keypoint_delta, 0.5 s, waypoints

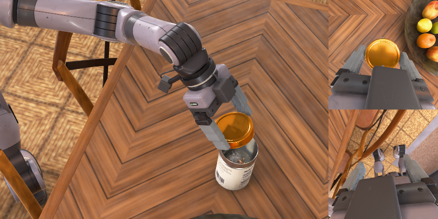R -448 721 384, 0 100 0, -89 0 -46, 94. L 132 813 510, 51 79 -33, -54 -1 -84, 84. Camera 999, 0 83 56, 100 0 0

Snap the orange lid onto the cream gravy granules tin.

R500500500 L509532493513501520488500481
